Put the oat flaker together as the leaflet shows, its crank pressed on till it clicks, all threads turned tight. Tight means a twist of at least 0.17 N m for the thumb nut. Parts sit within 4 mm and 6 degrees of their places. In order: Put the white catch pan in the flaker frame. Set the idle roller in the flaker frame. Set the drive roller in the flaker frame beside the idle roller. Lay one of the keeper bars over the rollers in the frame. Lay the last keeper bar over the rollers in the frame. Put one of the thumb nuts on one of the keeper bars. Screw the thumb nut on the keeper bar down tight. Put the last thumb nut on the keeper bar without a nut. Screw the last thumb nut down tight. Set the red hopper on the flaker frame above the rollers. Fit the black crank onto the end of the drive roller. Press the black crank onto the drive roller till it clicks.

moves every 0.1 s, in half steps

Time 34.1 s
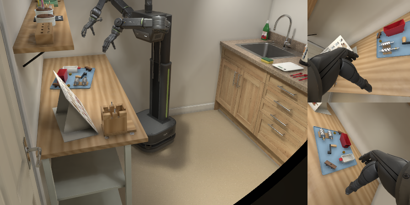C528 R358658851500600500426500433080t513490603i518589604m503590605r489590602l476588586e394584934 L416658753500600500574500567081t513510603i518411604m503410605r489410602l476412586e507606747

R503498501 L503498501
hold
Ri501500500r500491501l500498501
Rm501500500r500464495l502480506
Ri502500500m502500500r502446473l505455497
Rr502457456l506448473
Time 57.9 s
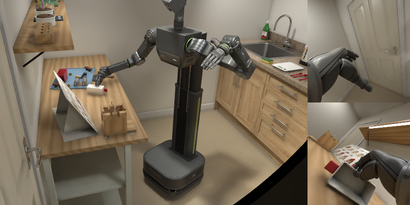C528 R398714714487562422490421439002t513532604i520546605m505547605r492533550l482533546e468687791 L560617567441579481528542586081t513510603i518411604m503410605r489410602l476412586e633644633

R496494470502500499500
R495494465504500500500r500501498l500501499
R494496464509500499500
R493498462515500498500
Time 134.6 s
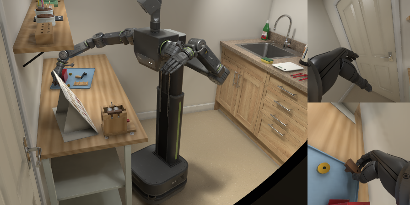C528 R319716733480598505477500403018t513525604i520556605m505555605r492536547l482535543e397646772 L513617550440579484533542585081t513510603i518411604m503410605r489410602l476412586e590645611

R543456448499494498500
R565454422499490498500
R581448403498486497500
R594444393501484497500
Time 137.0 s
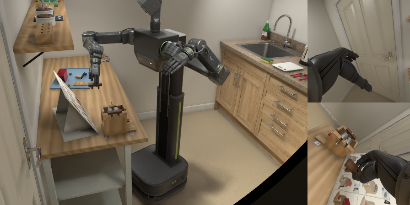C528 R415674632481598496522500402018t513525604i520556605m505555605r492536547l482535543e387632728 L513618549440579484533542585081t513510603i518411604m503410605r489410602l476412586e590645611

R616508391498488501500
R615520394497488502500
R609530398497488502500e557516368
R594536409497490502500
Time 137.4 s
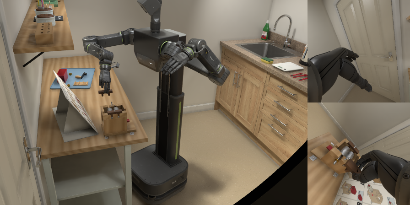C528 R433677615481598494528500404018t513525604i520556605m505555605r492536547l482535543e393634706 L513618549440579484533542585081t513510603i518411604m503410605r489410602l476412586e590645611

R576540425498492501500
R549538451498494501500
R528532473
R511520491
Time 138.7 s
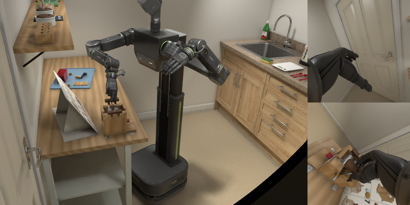C528 R441684606480598492532499405018t513525604i520556605m505555605r492536547l482535543e401638695 L513618549440579484533542585081t513510603i518411604m503410605r489410602l476412586e590645611

R498514508497496499500
R499516506
R500514504
hold
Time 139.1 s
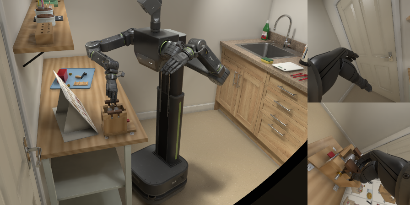C528 R441687607481598491534498406018t513525604i520556605m505555605r492536547l482535543e400640696 L513618549440579484533542585081t513510603i518411604m503410605r489410602l476412586e590645611

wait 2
R499498503
hold
R499500503
R499506503t503518494i499490497
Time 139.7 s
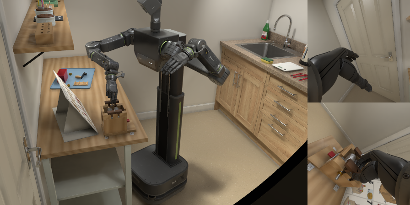C528 R441688607481598491534498406018t513525604i520556605m505555605r492536547l482535543e400641696 L513618549440579484533542585081t513510603i518411604m503410605r489410602l476412586e590645611

R500516504
R500522504498500501500
R500526504t501514496i499493498m500493498
Rt500505499i499498499m500497499
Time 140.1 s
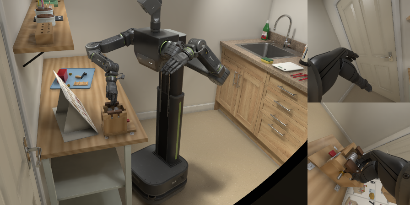C528 R441691607481598491534498406018t513525604i520556605m505555605r492536547l482535543e400642696 L513618549440579484533542585081t513510603i518411604m503410605r489410602l476412586e590645611

R500510504t500499500i500501500m500501500
Rt500499500i500501500m500501500
Rt500499500i500502500m500502500
R499500503t500498500i500502500m500502500
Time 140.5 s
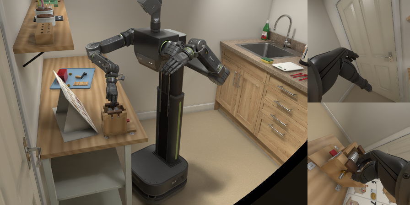C528 R441692607480598490534498406022t513523605i520558605m506557605r492536547l482535543e400643696 L513618549440579484533542585081t513510603i518411604m503410605r489410602l476412586e590645611

Rt500493500i500506500m500506500r500499501l500500501
Rm500505500r500499503
Ri500503500r500499506l500498504
Rl501497504
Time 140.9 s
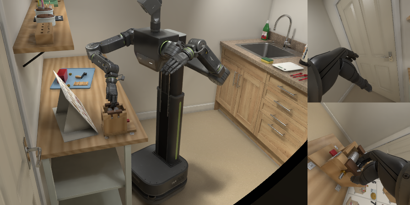C528 R441692607480598490534498406034t513516605i520563605m506563605r492534551l482534545e400643696 L513618549440579484533542585081t513510603i518411604m503410605r489410602l476412586e590645611

Rr500499503l501499504
Rr500500502l501500503
hold
Rr500500502
Rl500500501
Rr500500502
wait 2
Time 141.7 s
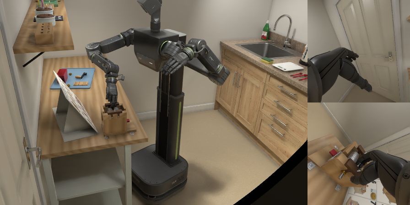C528 R441692607480598490534498406034t513516605i520563605m506563605r492534556l482533550e400643696 L513618549440579484533542585081t513510603i518411604m503410605r489410602l476412586e590645611

hold
hold
R500498504
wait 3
R499488503
R498474504499502498500
R494456506e492470502
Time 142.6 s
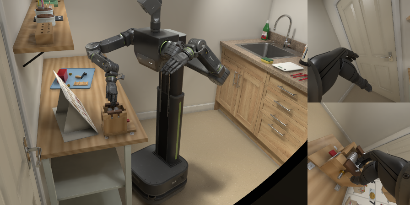C528 R440690607481598490534497406034t513516605i520563605m506563605r492534556l482533550e400643696 L513618549440579484533542585081t513510603i518411604m503410605r489410602l476412586e590645611

R486442511i500501500m500501500
R461434529500502496500
R435434547499504491500
R407442569502506487500
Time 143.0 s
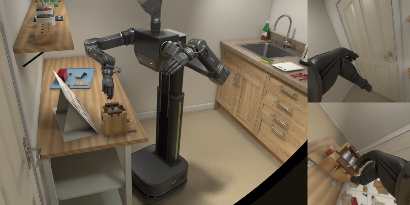C528 R434680611483598490532496405035t513516605i520564605m506564605r492534556l482533550e396637701 L514618549440579484533542585081t513510603i518411604m503410605r489410602l476412586e590645611

R390456589502508485500
R382472601504512483500
R381488611505512485500e463496634
R381504616506514487500e472496637
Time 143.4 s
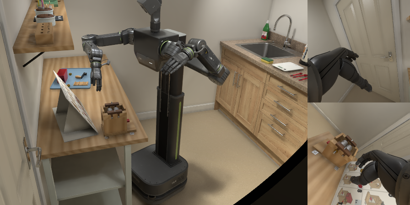C528 R416676627491599492526495404035t513516605i520564605m506564605r492534556l482533550e389635720 L513618549440579484533542585081t513510603i518411604m503410605r489410602l476412586e590645611

R385514618504514488500
R387524621504516488500
R391532624504516488500
R393538624505516490500
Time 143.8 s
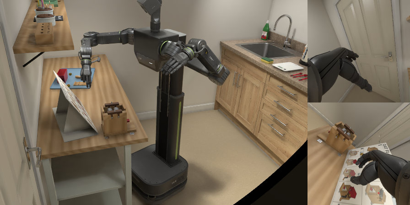C528 R398680646497600495518495402035t513516605i520564605m506564605r492534556l482533550e387636742 L513618549440579484533542585081t513510603i518411604m503410605r489410602l476412586e590645611

R398540624505516490500
R401542625505518492500e523502610
R402546626505518492500e527498601
R404548627504518495500
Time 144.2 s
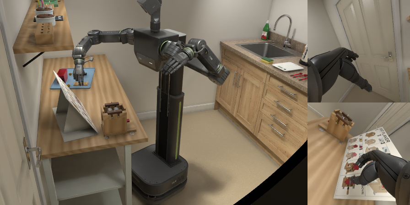C528 R382687665502600497508497400035t513516605i520564605m506564605r492534556l482533550e390637760 L513618549440579484533542585081t513510603i518411604m503410605r489410602l476412586e590645611

R407550628504518495500
R408550629504518495500
R411550630502518496500
R413550629503518498500
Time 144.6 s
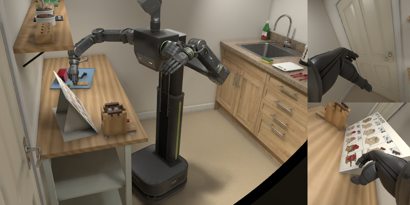C528 R368695685505600498498498400035t513516605i520564605m506564605r492534556l482533550e396637773 L513618550440579484533542585081t513510603i518411604m503410605r489410602l476412586e590645611

R414552631503520498500
R415552632504520500500
R418552633503520501500
R420550634502520503500
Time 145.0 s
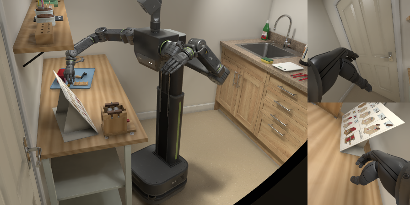C528 R355703706505600499488500401035t513516605i520564605m506564605r492534556l482533550e400638781 L513618550440579484533542585081t513510603i518411604m503410605r489410602l476412586e590645611

R421548635502520503500
R424546636503522505500
R426544632503522505500
R437538619503520505500
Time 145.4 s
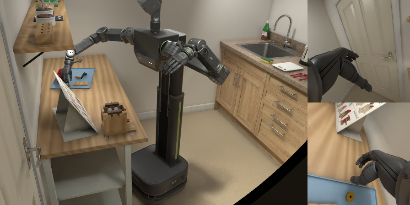C528 R342711727503600499476500403035t513516605i520564605m506564605r492534556l482533550e403638784 L513617550440579484533542585081t513510603i518411604m503410605r489410602l476412586e590645611

R449532600501516506500
R468526569501512506500
R481522542e498500497
R492514521502504503500
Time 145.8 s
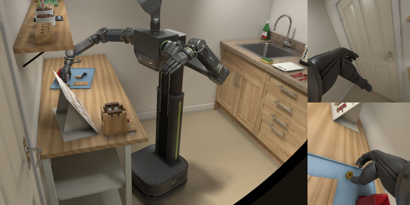C528 R337716738501600500470500405035t513516605i520564605m506564605r492534556l482533550e403640785 L513617550440579484533542585081t513510603i518411604m503410605r489410602l476412586e590645611

hold
hold
hold
hold
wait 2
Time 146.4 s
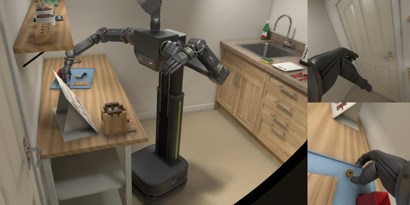C528 R336716739500600500470500405035t513516605i520564605m506564605r492534556l482533550e403639784 L513617550440579484533542585081t513510603i518411604m503410605r489410602l476412586e590645611

R502498499
R503498498
hold
hold
hold
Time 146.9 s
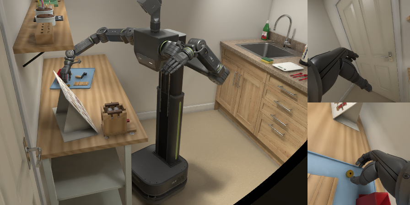C528 R336716738500600500470500405035t513516605i520564605m506564605r492534556l482533550e403639784 L513617550440579484533542585081t513510603i518411604m503410605r489410602l476412586e590645611

R503510501
R503520501
R504534500
R503540498t500503500i500498500m500497500
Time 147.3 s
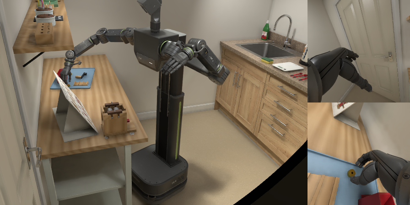C528 R337720738500600500470500405035t513516605i520564605m506564605r492534556l482533550e402640783 L513617550440579484533542585081t513510603i518411604m503410605r489410602l476412586e590645611

R504540500t500505500i500496500m500495500
R503534501t500505500i500496500m500495500
R503522501t499505500i500496500m500495500
R501512502t499505500i500496500m500495500
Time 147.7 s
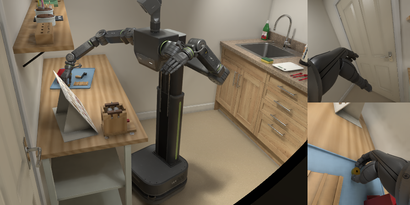C528 R337725738500600500470500405024t513522605i520559605m506557605r492534556l482533550e402643781 L513617550440579484533542585081t513510603i518411604m503410605r489410602l476412586e590645611

Rt500505500i500496500m500495500
Rt500505500i500496500m500494500
Rt500499499i500496500m500500499
Rt500499499i500496500
